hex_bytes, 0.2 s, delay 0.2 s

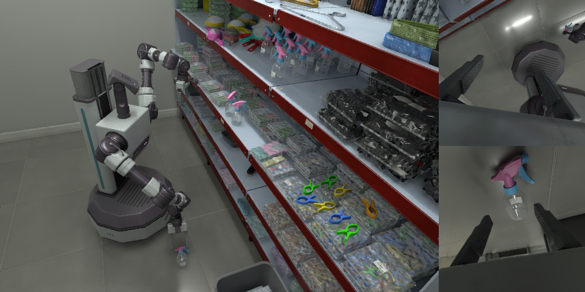R -178 1498 1024, 12 84 -53, 97 0 23, 81. L -189 825 1603, 0 100 0, -28 0 -96, 104. Camera 1592, 2 59 81, 100 -4 0

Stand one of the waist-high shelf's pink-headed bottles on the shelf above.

7D78318BE7F08867E7377800800800800800800000
